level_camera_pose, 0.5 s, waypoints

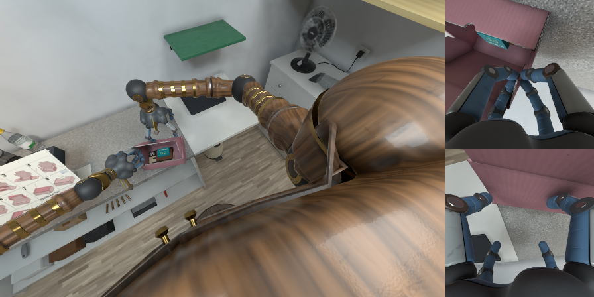R -332 680 486, -3 100 8, -91 -6 42, 146, tips 0 -83 179, 77 5 178, 0 83 179, -83 0 179. L -458 726 350, 14 59 79, -40 76 -50, 11, tips 0 15 174, 14 -1 174, 3 -16 174, -14 0 174. Base. Camera 850, 0 88 47, 100 0 0
R417670372497600508409494542146t500500500i500500500m500500500r500500500 L386682338514559579460576450011t500500500i500500500m500500500r500500500 B500500500

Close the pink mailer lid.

R419679368497600508409494541146i513492501m500499500 L388686356540565565466576445008t500500501i499501499m494503498
